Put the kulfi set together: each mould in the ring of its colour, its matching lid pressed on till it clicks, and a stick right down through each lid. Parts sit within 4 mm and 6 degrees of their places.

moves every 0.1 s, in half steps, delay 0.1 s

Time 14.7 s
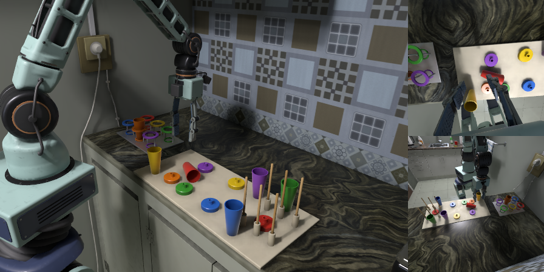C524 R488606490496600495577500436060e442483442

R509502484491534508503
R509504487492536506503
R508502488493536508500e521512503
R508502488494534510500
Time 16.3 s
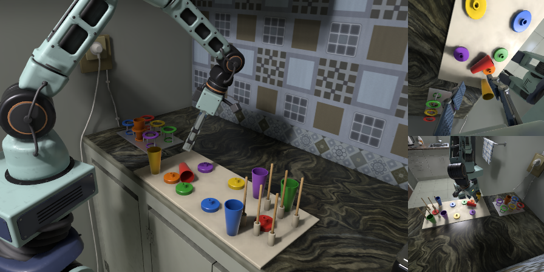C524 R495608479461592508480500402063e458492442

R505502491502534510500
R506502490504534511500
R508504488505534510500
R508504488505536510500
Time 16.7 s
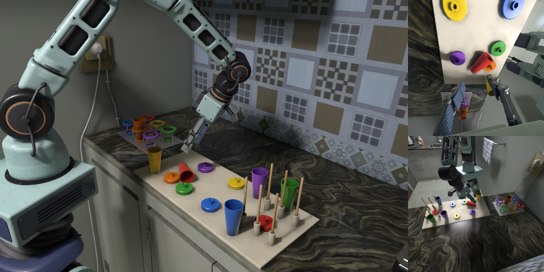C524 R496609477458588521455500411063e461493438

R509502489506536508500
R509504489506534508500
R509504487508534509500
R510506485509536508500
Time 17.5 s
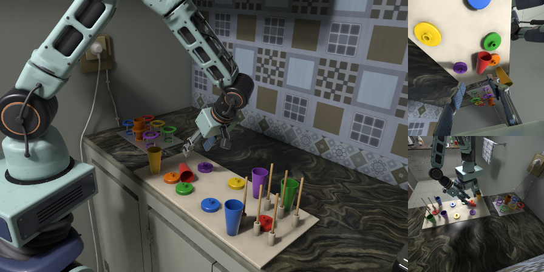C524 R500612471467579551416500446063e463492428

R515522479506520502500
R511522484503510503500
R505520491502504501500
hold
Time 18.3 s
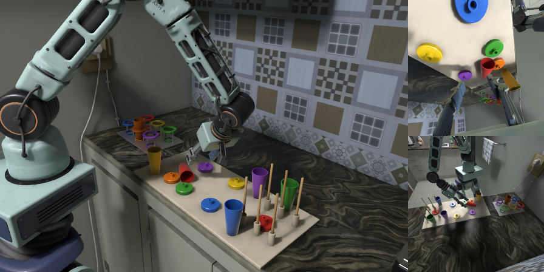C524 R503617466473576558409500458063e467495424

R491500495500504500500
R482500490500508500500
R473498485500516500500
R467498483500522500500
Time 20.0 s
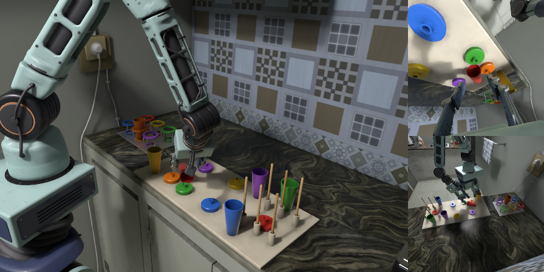C524 R492620461486577563402500479063e461489419

R498536499
R500532500
R500522500
R500512500
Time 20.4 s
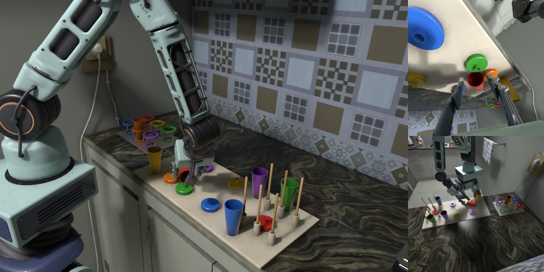C524 R492628461486576563402500479063e466494418

R500506500
R500502500
hold
R500498500500502500477
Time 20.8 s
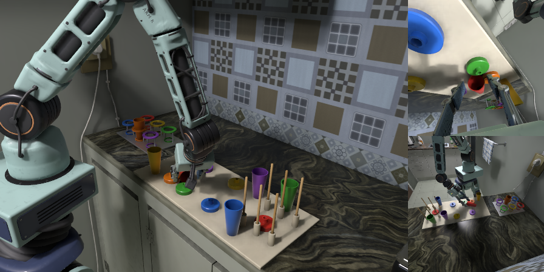C524 R492630461486576563402500479063e468495417

hold
hold
hold
hold
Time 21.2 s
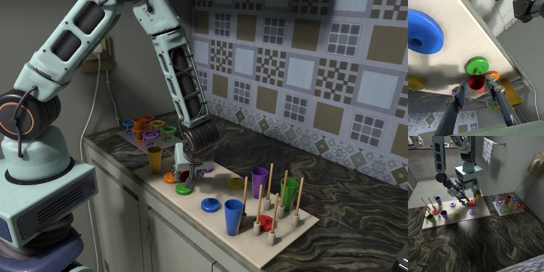C524 R492629461487577563402500479045e467495417

hold
hold
R500500500500500500496
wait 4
R500488500
R500472500
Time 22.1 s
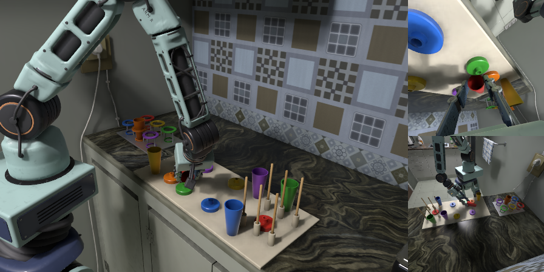C524 R492629461487576563402500479043e467495417

R499446502
R495426506500498500500
R485420530497494500500
R474424554496490499500
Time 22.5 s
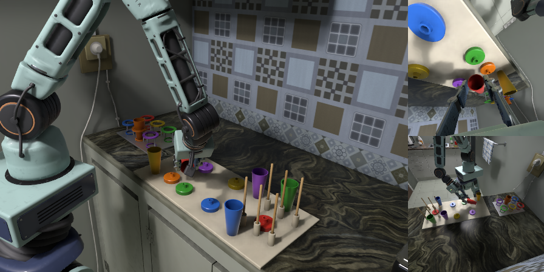C524 R492618462487577563402500479043e458488419

R467438569490480497500
R463452571485472495500
R468464565485468495500
R473474556485466493500
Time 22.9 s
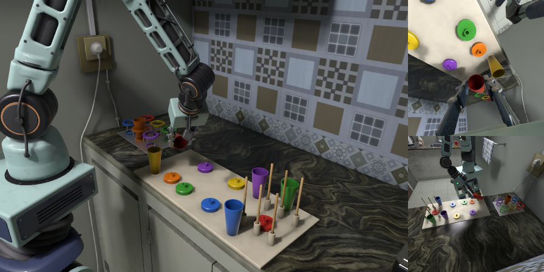C524 R485604475480582554406500466043e444480425

R477480549485466493500
R478482544487468491500
R480484541488468490500
R482484537486468488500
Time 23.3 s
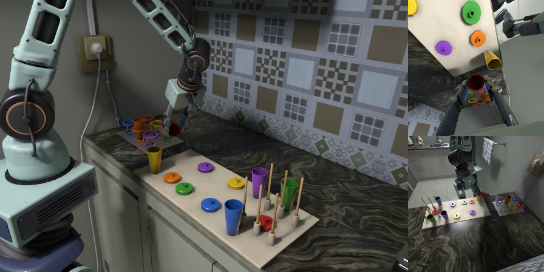C524 R480599487473589538418500443043e439479431

R483486535486466488500
R483488535489466488500
R484490534490468487500
R483490533490468484500
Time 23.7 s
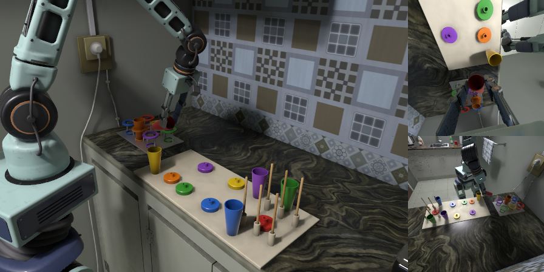C524 R476596495474594522435500424043e437479436

R484490531490466484500
R485492532492466485500
R487492531493466484500
R487492531493468484500
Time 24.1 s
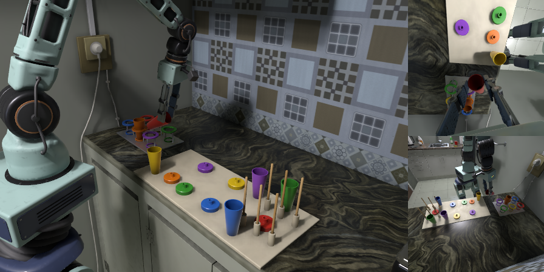C524 R473594502481598509456500410043e434480441

R485492530496468483500
R487492531496468483500
R487492531497466482500
R487494531497466482500
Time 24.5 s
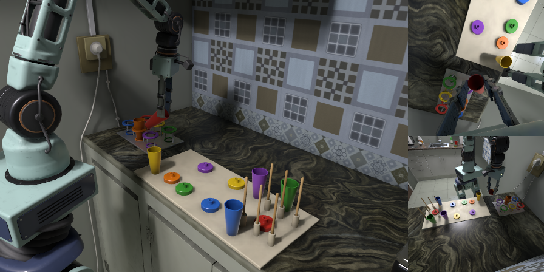C524 R470592509493600502480500402043e431480444

R487494531500468482500
R487492531502468483500
R485492529502466483500
R487494531503468481500
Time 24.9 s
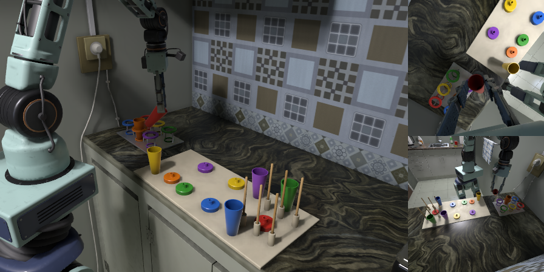C524 R467591516507600500505500400043e427479446

R487494531504468483500
R487494531504466483500
R485494532507466482500
R485496532509466484500
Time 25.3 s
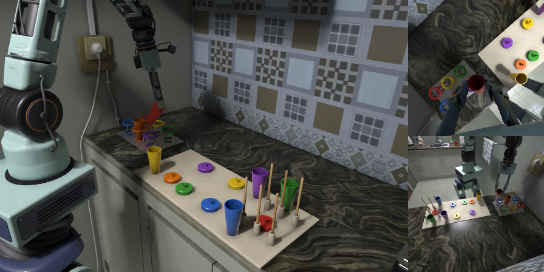C524 R464589522519598506530500405043e423478446

R485496532509468484500
R486494535509468484500
R484494537510466485500
R484496534512466486500
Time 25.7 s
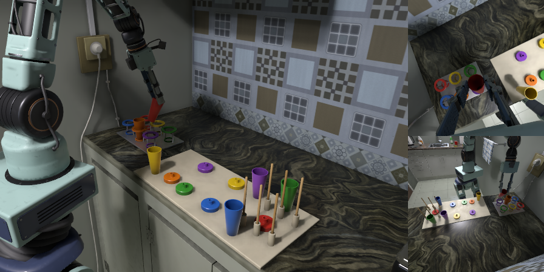C524 R461588530529594518553500415043e420477445

R483496535513468488500
R482496537513468488500
R482498540513466488500
R482498543515468489500
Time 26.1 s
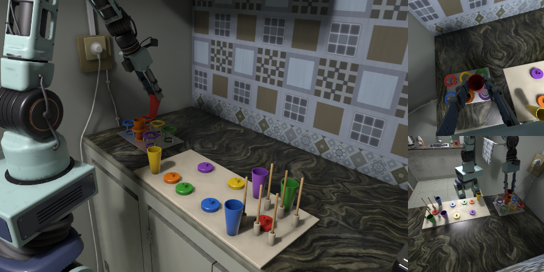C524 R457587538532588534573500431043e418477443

R479498546513468490500
R478500547515466492500
R476502553518466492500
R475506557516468493500
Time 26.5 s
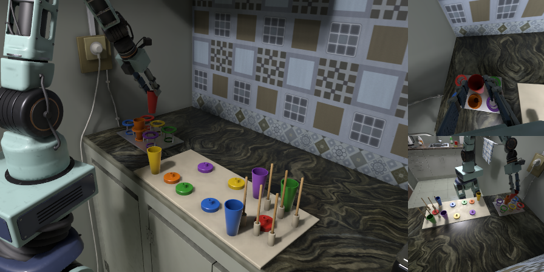C524 R453587548528582551588500452043e418477444

R465516568515470495500
R465526575514472496500
R468536565510482498500
R478540547507492498500
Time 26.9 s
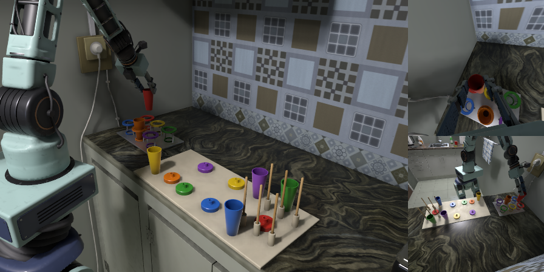C524 R446591563518574565596500473043e417480453

R491532526
R498522509
R502512501
hold
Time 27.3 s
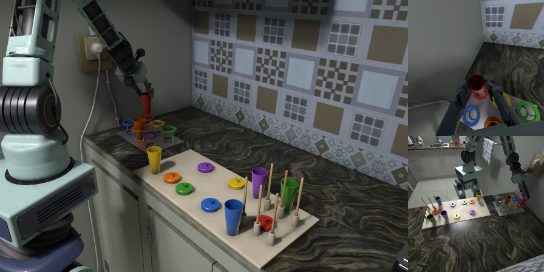C524 R443598569516572568597500477043e409485464

hold
hold
R498510499e489506509
R496524499e480512520
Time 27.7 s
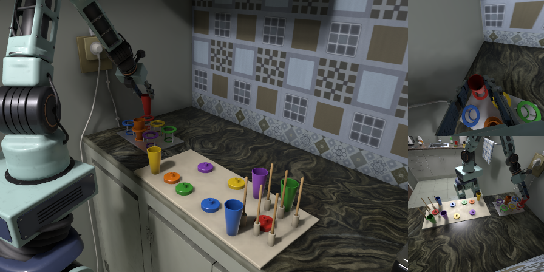C524 R443598569516572568597500477043e409486464

R494544500e470524535
R497556500e468534544
R500556500e472534542
R500544500e479530534
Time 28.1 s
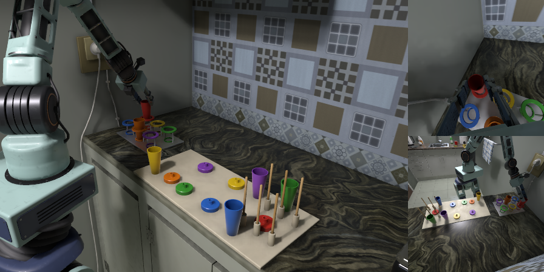C524 R442607569516572568597500477043e403490471

R500530500e485522524
R500520500e491514513
Re498506506
hold
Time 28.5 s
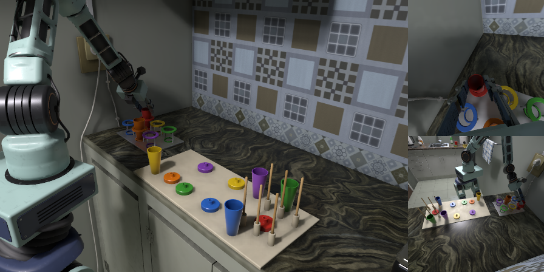C524 R442615569516572568597500477043e400496477

hold
hold
R500500500500500500513
hold
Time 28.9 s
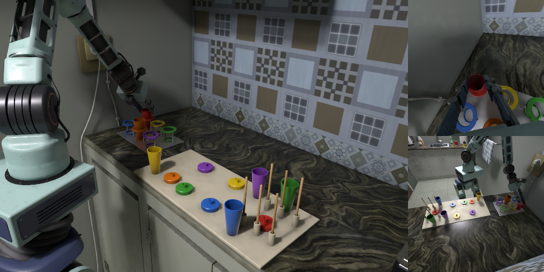C524 R442615569516572568597500477043e400496477

hold
hold
hold
hold
R500494500
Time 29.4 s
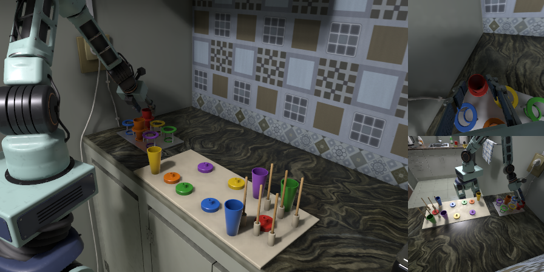C524 R442615569516572568597500477056e400496477

R500484500
R501466498
R502444494
R507436474499500502500
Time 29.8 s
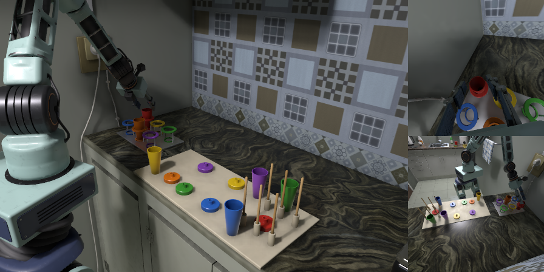C524 R442609569516572568597500477056e401493474

R514440444496502502500
R518458433493502502500
R513478451493502502500
R509494468493502502500
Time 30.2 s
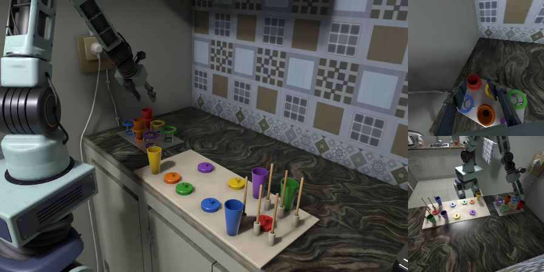C524 R445598558516574565597500476056e409483459

R505500473493500502500e524490475
R508498470493502502500
R508498470493502502500
R508496472493502502504
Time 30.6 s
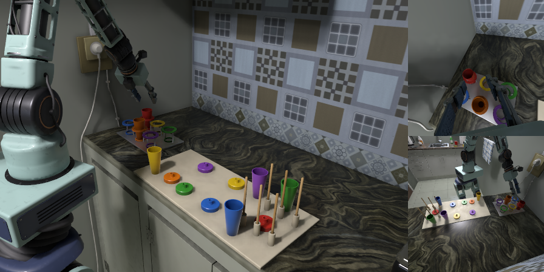C524 R447597552516577561597500474056e414480452

R508498472493502502500
R506498471493502502500
R505498473492502503500
R505498473492502503500
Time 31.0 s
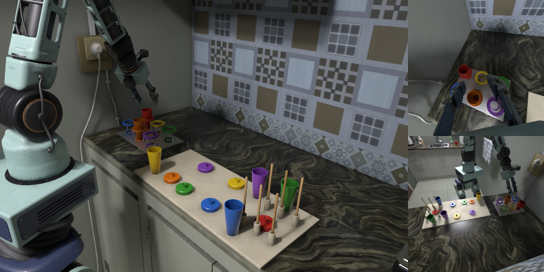C524 R449596545517580557596500473060e425478445

R508500472492502503500
R505500473492502503500
R506500471492502503500
R513500451485504505500e511496472
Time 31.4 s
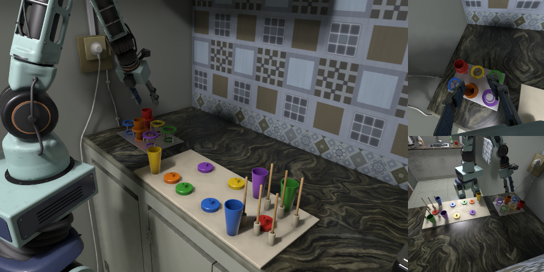C524 R450596539516584552596500471060e431478439

R521502423475508508500e511494462
R524502407468510510500
R524504407467510511500
R524508405468510512500
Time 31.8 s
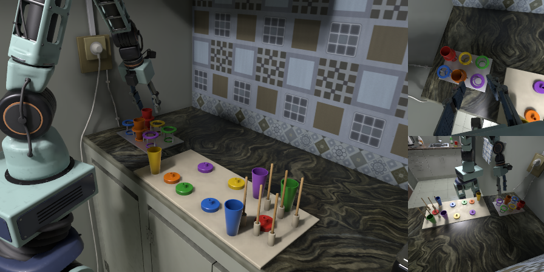C524 R454596522513593534594500465060e433477431

R525510403468512512500
R526510402470510514500
R526512402472510511500
R526516402477508509500
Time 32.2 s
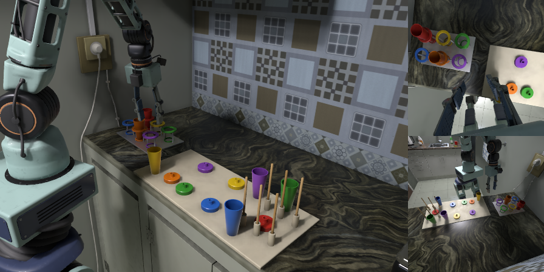C524 R459598501505599512591501458060e434476426

R525520406482506508500e507500480
R522520422488504505500e504500480
R519520438493502502500
R511518459
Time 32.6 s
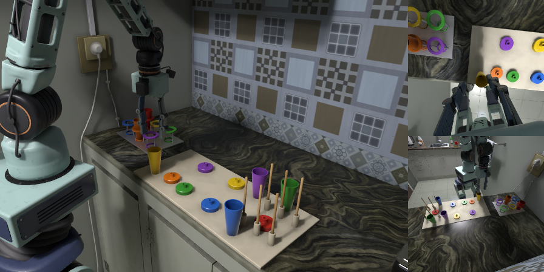C524 R464602482500600501589501454060e434476422

R505516478
R502510491
R500504497
hold
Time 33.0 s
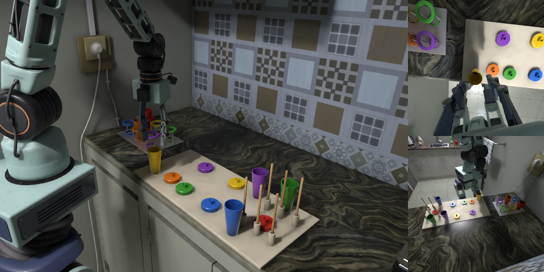C524 R465605478500600501589500454060e435476420

R500500500
hold
R502508501
R500520503
R499534504
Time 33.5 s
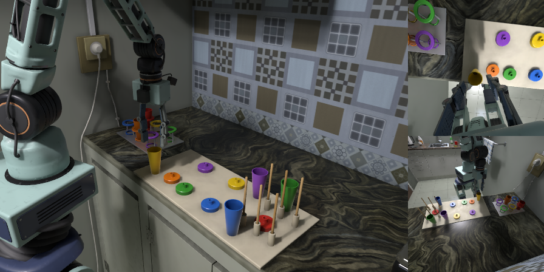C524 R465607478500600500589500454060e435476421

R499544502
R500540500
R500526500
R498512499
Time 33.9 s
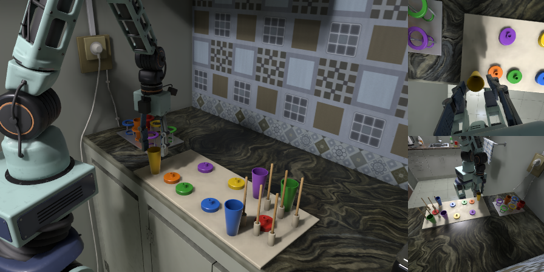C524 R465615478500600500589500454060e443479423

hold
R500500500
R500500500500500500480
hold
hold
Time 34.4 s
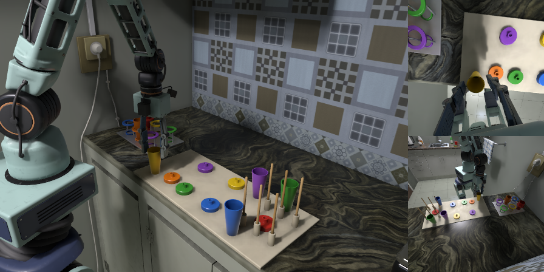C524 R465616478500600500589500454060e444480424

hold
hold
hold
R500500500500500500496
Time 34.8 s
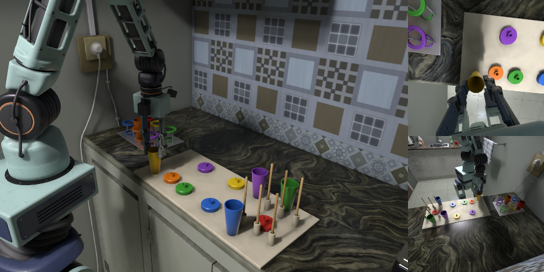C524 R465616478500600500589500454043e444480424

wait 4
R500490503
R499476507
R498462524
R495452546
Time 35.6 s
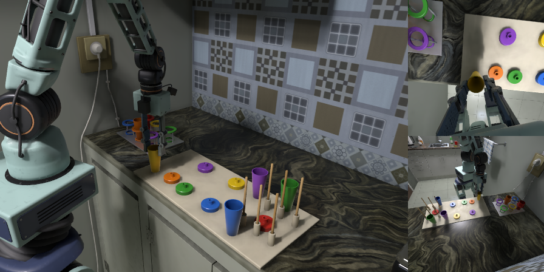C524 R465613479500600500589500454043e442479423

R491452569e505504515
R490456586
R489464596
R488472600
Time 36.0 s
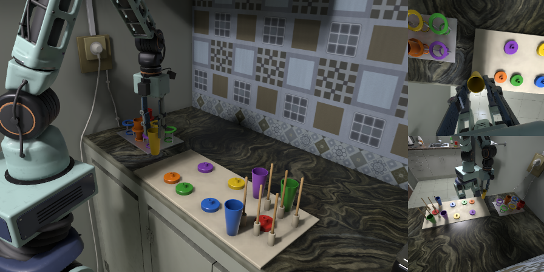C524 R464603493500600500589500454043e442479427

R488478600
R489482602
R487486602
R487488602e526542567
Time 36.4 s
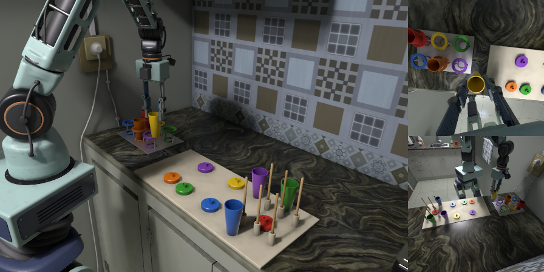C524 R461598515500600500589500454043e449485439

R488492603
R489496602
R488500597
R489502593
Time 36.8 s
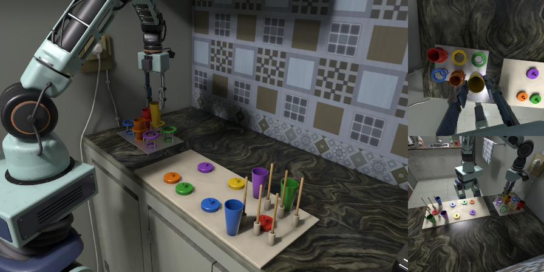C524 R459596537500600500589500454043e454495455

R490508579
R493512560
R496514539
R499512520
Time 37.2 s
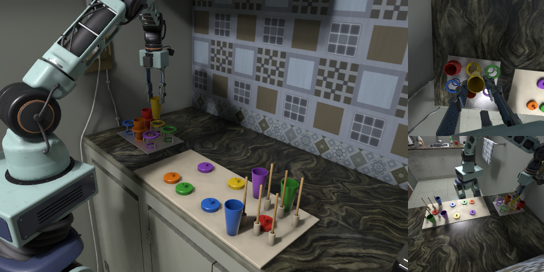C524 R457598555500600500589500454043e453506470

R499508507
hold
hold
hold
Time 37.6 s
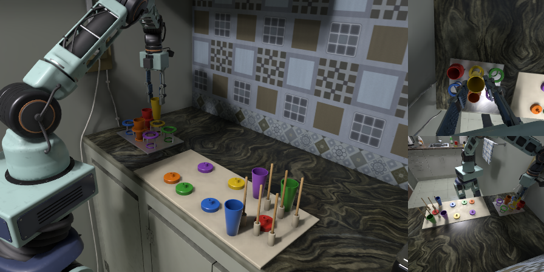C524 R456599557500600500589500454043e452508472

R501506498
R503516497
R503532497
R501546498e513520509
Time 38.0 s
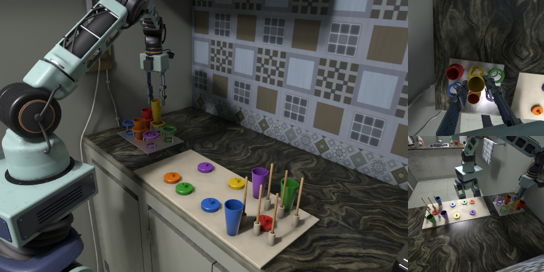C524 R457602557500600501589500454043e453508472

R500552500
R500548500
R500540500
R500532500
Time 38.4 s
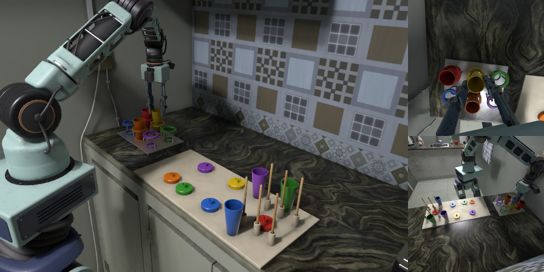C524 R457612557500600500589500454043e455512474

R500522500
R500512500
R500504500
hold
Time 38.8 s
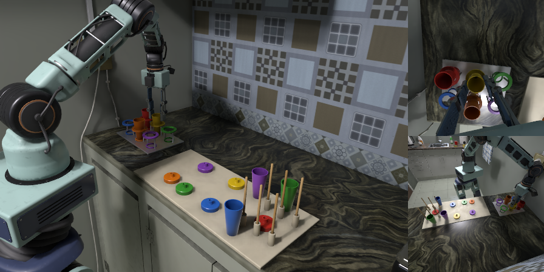C524 R457616557500600500589500454043e455514475

hold
R500502500500500500513
hold
hold
hold
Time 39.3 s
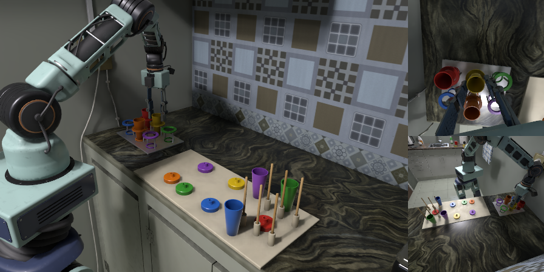C524 R457617557500600500589500454053e455514475

R500494500
R500484500
R500462500
R500440500
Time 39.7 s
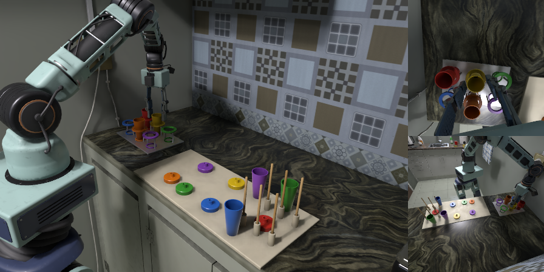C524 R457615557500600500589500454056e455513475

R512428486
R533434462e511464457
R549448439e521462442
R560466427
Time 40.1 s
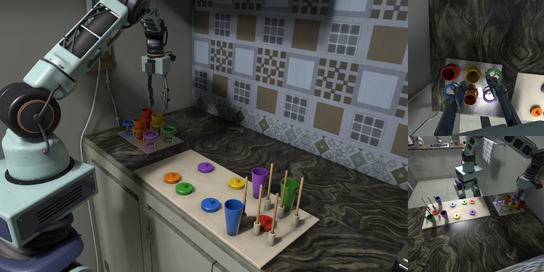C524 R460601553500600501589500454056e455506469

R562478421
R565486418
R566490420499500502504
R566494420
